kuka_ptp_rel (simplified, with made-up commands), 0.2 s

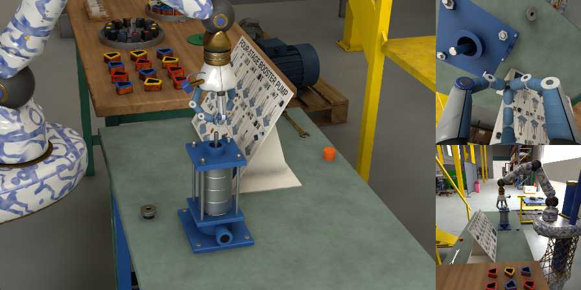R joints 44 24 20 100 -9 58 -94, 462 -215 234, 0 0 -100, 28 96 0, 8, tips 0 -13 131, 10 6 132, -10 5 132. Torso joints 570. Base. Camera -295 -1477 958, 46 76 -47, 86 -51 2

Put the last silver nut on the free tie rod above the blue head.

PTP_REL {A1 2.79, A2 1.42, A3 1.16, A4 -4.36, A5 -0.50, A6 3.34, A7 -10.09}
GRIP(0.0)
